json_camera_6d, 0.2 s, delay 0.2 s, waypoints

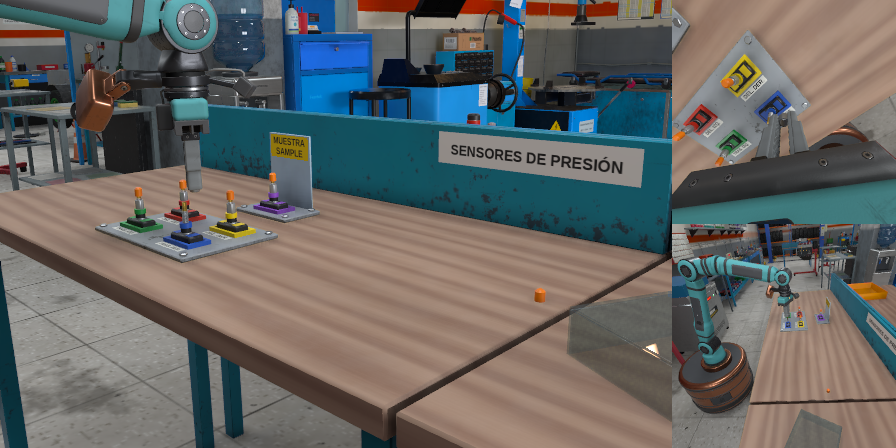R -210 -64 1020, 3 97 25, 27 23 -93, 12. Camera 296, -2 -97 -25
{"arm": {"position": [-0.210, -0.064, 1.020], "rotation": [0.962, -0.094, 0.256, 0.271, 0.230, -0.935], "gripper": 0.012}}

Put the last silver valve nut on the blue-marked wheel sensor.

{"arm": {"position": [-0.229, -0.067, 1.041], "rotation": [0.936, -0.105, 0.337, 0.352, 0.224, -0.909], "gripper": 0.000}}
